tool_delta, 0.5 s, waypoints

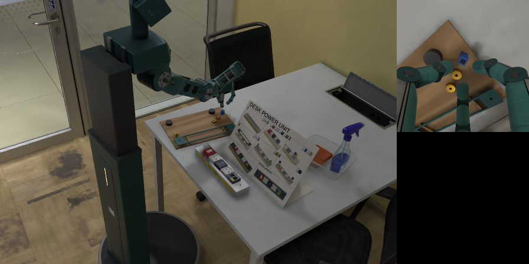R 164 1239 1828, 0 100 0, 72 0 -70, 32, tips 0 -24 153, 21 12 153, -21 12 153. Base. Camera 1323, 2 62 78, 100 -2 0

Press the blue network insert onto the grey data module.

R499499536500500490500t500499500i500500500m500500500 B500500500
